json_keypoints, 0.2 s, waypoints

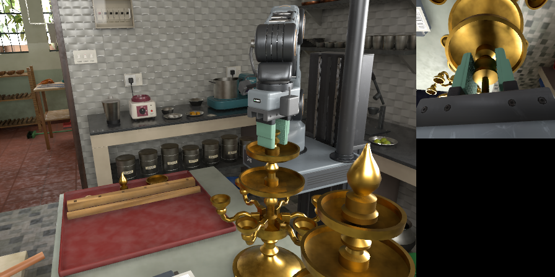R 379 409 321, 1 0 -100, -96 -29 -1, 29. Base. Camera 727 946 528, -34 -89 -31, -93 37 -3
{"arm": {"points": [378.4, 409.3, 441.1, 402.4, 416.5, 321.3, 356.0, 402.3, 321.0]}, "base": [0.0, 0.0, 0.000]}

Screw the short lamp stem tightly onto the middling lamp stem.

{"arm": {"points": [377.4, 410.6, 441.0, 388.2, 412.3, 321.1, 368.2, 408.4, 321.0]}, "base": [-0.1, 0.0, 0.000]}
